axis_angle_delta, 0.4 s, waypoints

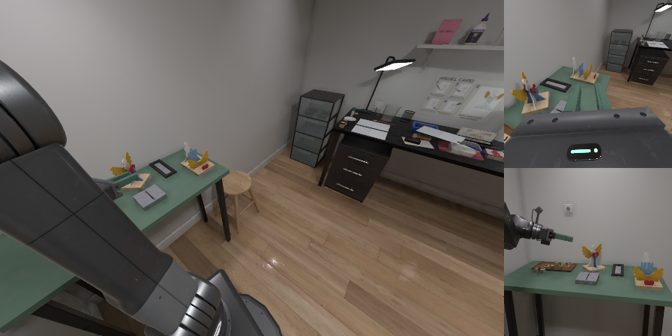R 495 5 1047, 55 -79 -26, -81 -58 8, 26. Base. Camera -102 -53 1425, 61 -49 -62, -62 -78 0

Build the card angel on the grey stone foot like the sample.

position: 10.4 -10.3 -4.7; rotation: 0.63 0.22 -0.75 12.6
base: 0.0 0.0 0.0
